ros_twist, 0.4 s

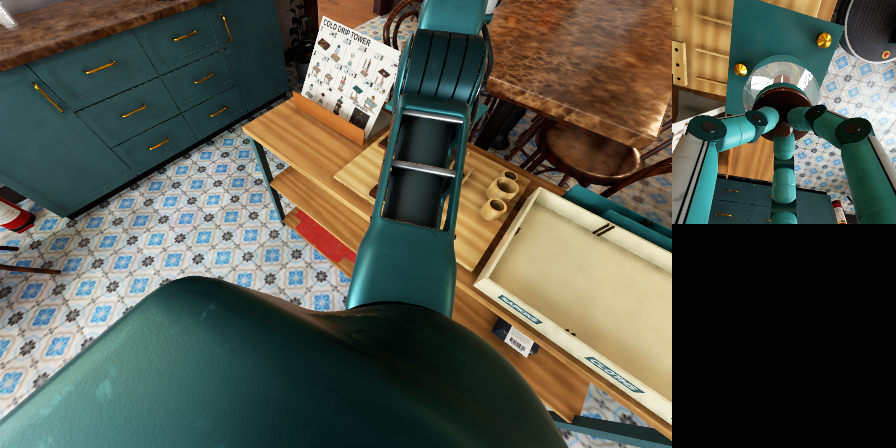R 614 179 475, 0 0 -100, -94 34 1, 10, tips 0 -14 152, 11 6 152, -11 6 152. Base. Head 38 59. Camera 84 42 670, 41 32 -85, 62 -79 0

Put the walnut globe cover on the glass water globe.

twist: {linear: {x: 0.001, y: 0.001, z: 0.001}, angular: {x: 0.00, y: 0.00, z: 0.00}}
gripper: {position: 0.010}
thumb: {thumb_x: 0.000, thumb_y: -0.048, thumb_z: 0.026}
index: {index_x: 0.062, index_y: 0.035, index_z: 0.042}
middle: {middle_x: -0.063, middle_y: 0.034, middle_z: 0.043}
cmd_vel: {linear: {x: 0.000, y: 0.000}, angular: {z: 0.000}}
head: {pan: 0.00, tilt: 0.00}
